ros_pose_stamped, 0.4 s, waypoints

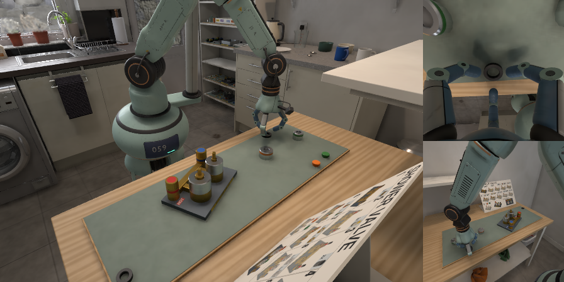R 281 345 28, 0 0 -100, -39 -92 0, 48, tips 0 -32 132, 27 16 132, -28 16 133. Base. Camera 901 -203 469, -77 39 -51, 46 89 -2
pose: {position: {x: 0.2811, y: 0.3448, z: 0.0283}, orientation: {x: -0.980, y: 0.199, z: -0.001, w: 0.001}}
gripper: {position: 0.0475}
thumb: {thumb_x: 0.0000, thumb_y: -0.0317, thumb_z: 0.1324}
index: {index_x: 0.0274, index_y: 0.0158, index_z: 0.1323}
middle: {middle_x: -0.0278, middle_y: 0.0159, middle_z: 0.1327}
base: {forward: 0.0000, left: 0.0000, turn_left: 0.000}

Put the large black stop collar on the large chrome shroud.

pose: {position: {x: 0.2825, y: 0.3455, z: 0.0065}, orientation: {x: -0.980, y: 0.199, z: 0.003, w: 0.000}}
gripper: {position: 0.0483}
index: {index_x: 0.0278, index_y: 0.0158, index_z: 0.1322}
middle: {middle_x: -0.0282, middle_y: 0.0160, middle_z: 0.1326}
base: {forward: 0.0001, left: 0.0000, turn_left: 0.000}
